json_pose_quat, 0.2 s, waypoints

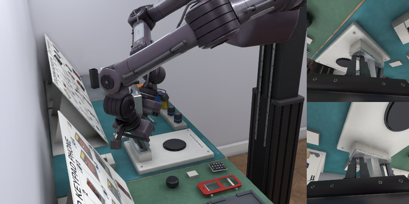R 452 10 72, 43 25 -87, -51 86 0, 8. L 450 94 72, -38 -33 -86, 66 -75 0, 8. Base. Camera 686 956 595, -28 -88 -39, -95 32 -4
{"right": {"position": [0.452, 0.010, 0.072], "rotation": [0.248, -0.254, 0.933, 0.065], "gripper": 0.008}, "left": {"position": [0.450, 0.094, 0.072], "rotation": [0.091, 0.902, 0.343, -0.247], "gripper": 0.008}, "base": [0.000, 0.000, 0.000]}

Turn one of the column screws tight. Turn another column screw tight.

{"right": {"position": [0.453, 0.009, 0.071], "rotation": [0.254, -0.066, 0.965, 0.019], "gripper": 0.000}, "left": {"position": [0.450, 0.093, 0.071], "rotation": [0.040, 0.952, 0.161, -0.257], "gripper": 0.000}}
